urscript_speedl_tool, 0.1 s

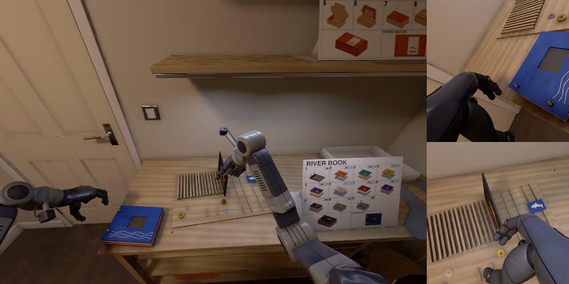R 36 475 441, -57 81 -13, 46 44 77, 47, tips 15 16 124, 23 78 125, 7 78 125, -10 40 66, -21 39 60. L -464 551 330, -1 100 1, -52 0 -85, 63, tips 15 -8 124, 23 -86 125, 6 -86 125, -10 -40 66, -21 -39 59. Base. Camera 666, 0 57 82, 100 0 0

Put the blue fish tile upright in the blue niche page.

speedl(in_tool([-0.054, 0.135, -0.072, -0.18, -0.39, -0.55]), a=5) # right
rq_move(131) # right
set_thumb([0.000, 0.000, 0.000]) # right
set_index([0.000, 0.000, 0.000]) # right
set_middle([0.000, 0.000, 0.000]) # right
set_ring([0.000, 0.000, 0.000]) # right
set_little([0.000, 0.000, 0.000]) # right
speedl(in_tool([-0.052, 0.028, -0.011, -0.01, 0.06, 0.31]), a=5) # left
rq_move(87) # left
set_thumb([0.000, 0.000, 0.000]) # left
set_index([0.000, 0.000, 0.000]) # left
set_middle([0.000, 0.000, 0.000]) # left
set_ring([0.000, 0.000, 0.000]) # left
set_little([0.000, 0.000, 0.000]) # left
set_base([0.000, 0.000, 0.00])
